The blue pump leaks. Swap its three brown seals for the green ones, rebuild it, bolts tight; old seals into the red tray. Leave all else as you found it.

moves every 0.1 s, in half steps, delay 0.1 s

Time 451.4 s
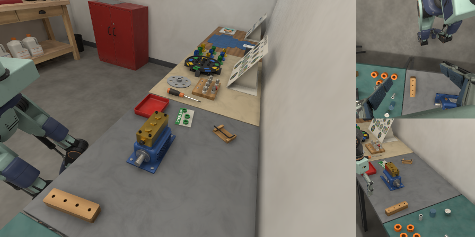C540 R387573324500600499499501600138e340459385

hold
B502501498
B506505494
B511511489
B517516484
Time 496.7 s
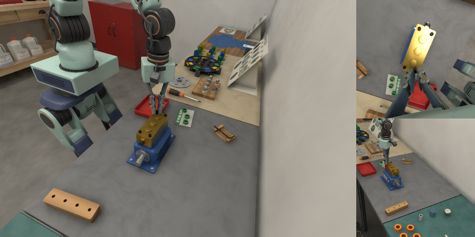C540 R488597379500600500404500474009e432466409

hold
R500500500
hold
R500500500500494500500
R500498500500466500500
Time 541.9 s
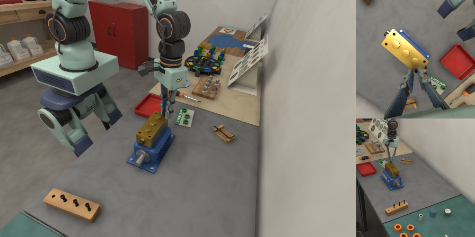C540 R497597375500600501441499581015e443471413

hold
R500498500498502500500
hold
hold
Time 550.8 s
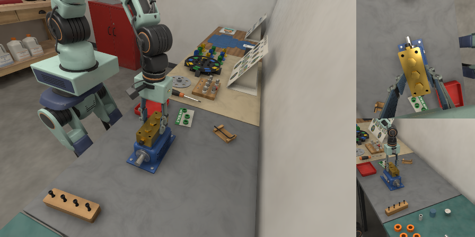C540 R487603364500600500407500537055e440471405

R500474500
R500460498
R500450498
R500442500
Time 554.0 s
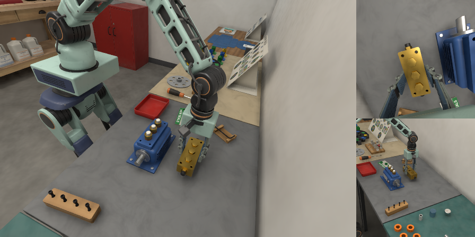C540 R522620349500600500407500537055e465497392

hold
R498502502
R498516502
R498524504
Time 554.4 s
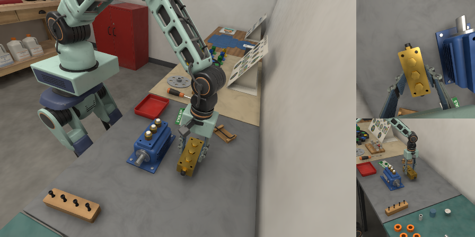C540 R522621349500600500407500537055e465498392

R500516502
R498510502
R500506500
R500502500
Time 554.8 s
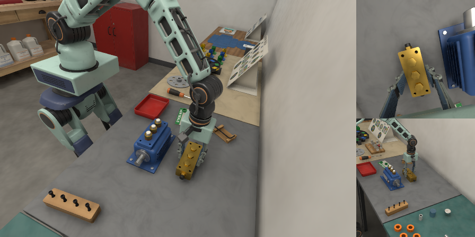C540 R522627350500600500407500537056e467501391

hold
hold
R500490500500500500500
hold
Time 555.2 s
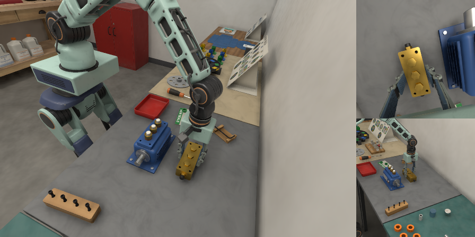C540 R522627350500600500407500537055e468501391

hold
hold
hold
hold
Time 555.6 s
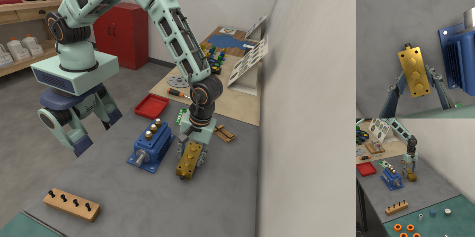C540 R522627350500600500407500537055e467501391

hold
hold
hold
R498498500500500500528
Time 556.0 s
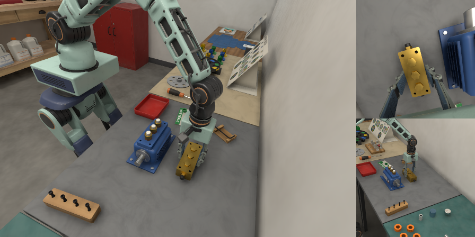C540 R522627350500600500407500537055e467501391

hold
hold
R498504502
hold
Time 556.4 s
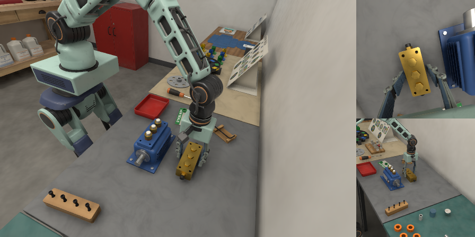C540 R522627349500600500407500537076e467501391

hold
R500496500
R498484500502500500500
R498466500
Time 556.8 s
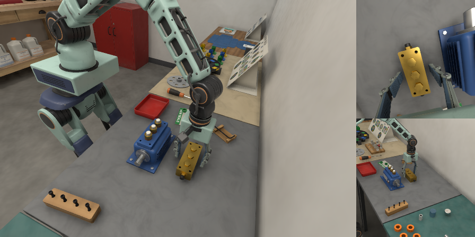C540 R522627350500600500407500537084e467501391

R498444500
R494432502500502500500
R478432504500506500500
R458438507500512500500
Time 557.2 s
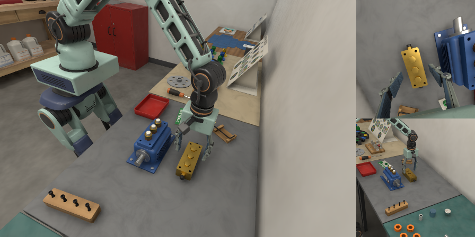C540 R521616350500600501407500538084e463495393

R436434509500520500500
R421434512500524502460
R413438512500524502460
R409448515500526502460
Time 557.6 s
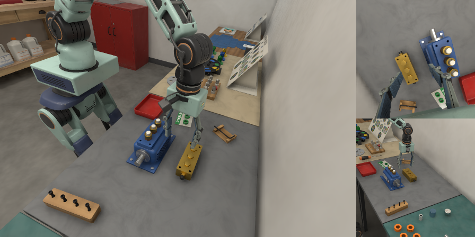C540 R511603351501600500412501548084e452481398

R405466513500528502464
R413488512500526502500
R434510509502520502500
R462528505502512502500
